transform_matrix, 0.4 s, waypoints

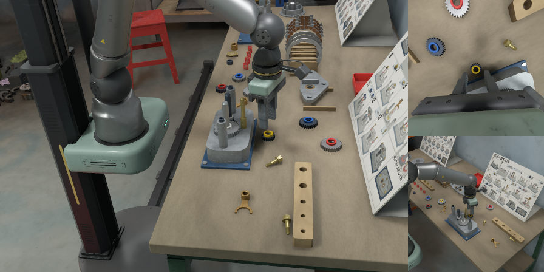R 484 -122 56, 0 0 -100, -34 -94 0, 38. Camera 550 -1071 638, -20 81 -55, 98 18 -9
matrix: 0.940 -0.342 -0.002 0.484 -0.342 -0.940 0.002 -0.122 -0.002 -0.001 -1.000 0.056; gripper: 0.038

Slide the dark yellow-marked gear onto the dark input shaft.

matrix: 0.939 -0.343 0.000 0.484 -0.343 -0.939 0.001 -0.121 0.000 -0.001 -1.000 0.022
